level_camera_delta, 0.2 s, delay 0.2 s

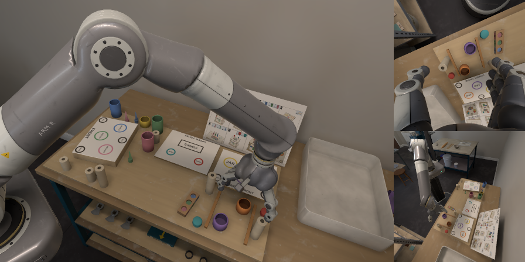R 211 660 432, -1 100 0, -68 -1 73, 140, tips 0 -82 176, 30 81 178, 0 81 178, -30 82 178. Base. Camera 1711, 5 67 74, 100 -8 0

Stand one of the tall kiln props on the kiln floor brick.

R568559484501500498475t500508500i500482500m500482500r500482500 B500500500
